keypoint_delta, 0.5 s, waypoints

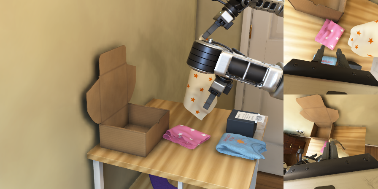R 262 250 1408, -70 71 -4, 5 11 99, 2. L 257 482 1235, -35 91 23, 41 -8 91, 39. Base. Camera 652, 0 34 94, 100 0 0

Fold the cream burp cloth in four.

R489495485498501549507500538 L541499525469485509469482508 B500500500
